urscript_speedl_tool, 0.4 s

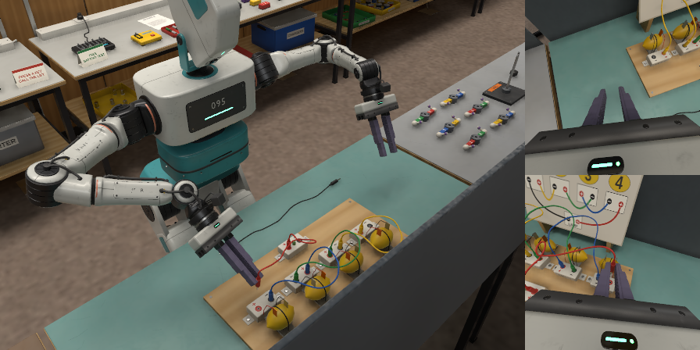R -40 892 723, 63 60 -49, -61 -1 -79, 11. L 373 882 1208, 27 83 -50, -88 0 -47, 30. Base. Camera 1035, -1 63 78, 100 2 0

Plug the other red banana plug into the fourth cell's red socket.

speedl(in_tool([-0.110, 0.005, 0.080, -0.12, 0.17, 0.09]), a=5) # right
rq_move(255) # right
speedl(in_tool([0.000, 0.000, 0.000, 0.00, 0.00, 0.00]), a=5) # left
rq_move(195) # left
set_base([0.000, 0.000, 0.000])
